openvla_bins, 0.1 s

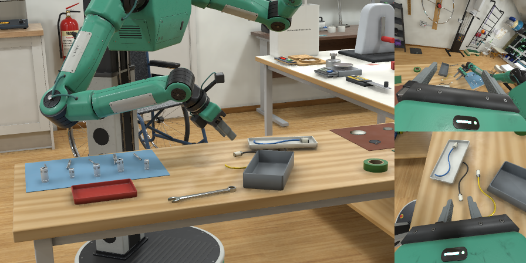R 85 6 1764, 62 62 48, 45 22 -87, 36. L 318 -513 1960, -36 45 -82, -92 -29 25, 110. Camera 540, -4 -97 -26

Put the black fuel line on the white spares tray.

134 135 134 128 126 128 84 128 128 128 128 128 128 255
